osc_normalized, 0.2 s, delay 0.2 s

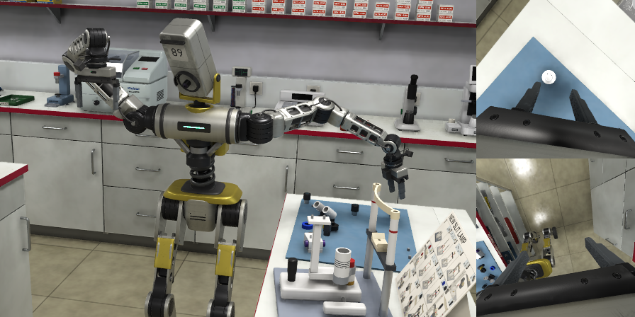R 301 -269 483, 0 0 -100, 0 -100 0, 110. L -168 738 128, -19 22 -96, 87 49 -6, 58. Base. Camera 2003 475 846, -95 -16 -28, -18 98 4

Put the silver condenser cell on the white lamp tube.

[0.000, 0.000, 0.000, 0.000, 0.000, 0.000, -1.00, -0.035, 0.006, -0.108, 0.002, -0.024, -0.039, -0.05, 0.000, 0.000, 0.000]
